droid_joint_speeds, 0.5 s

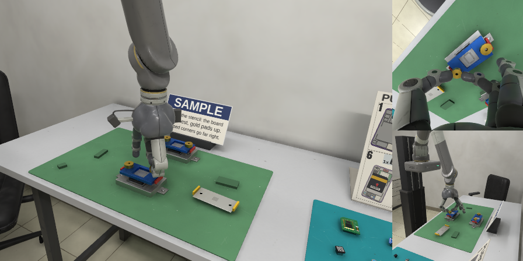R joints 34 50 14 114 -39 23 -54, 495 -174 887, 0 0 -100, 58 81 0, 16, tips 0 -22 158, 30 96 176, 0 17 160, -30 96 176. Torso joints 915. Camera 59 -571 1254, 77 49 -41, 56 -83 6

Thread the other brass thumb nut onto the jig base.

[-0.03, 0.04, -0.03, -0.01, 0.00, -0.04, 0.03, 0.99, 0.000, 0.000, 0.000, 0.000, 0.000, 0.000, 0.000, 0.000, 0.000, 0.000, 0.000, 0.000, 0.000]
